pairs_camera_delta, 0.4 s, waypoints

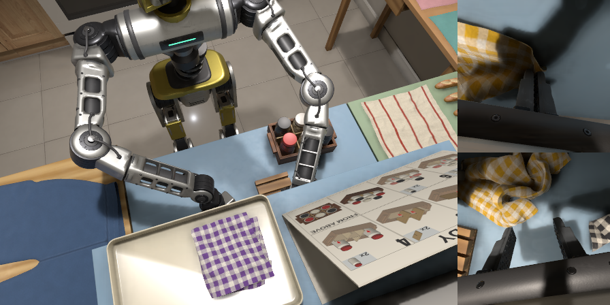R 3 234 922, 35 66 66, -75 62 -23, 54. L 214 274 975, 7 74 67, 100 -9 -1, 3. Base. Camera 1849, -4 -39 -92

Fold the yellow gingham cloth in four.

R: position x=+0 y=+0 z=+0 rotation rx=+0.2 ry=+0.0 rz=+0.0 | L: position x=+1 y=-2 z=-1 rotation rx=+0.3 ry=-0.8 rz=-0.2 grip=-3 | base forward=-1 left=+0 turn_left=+0.0
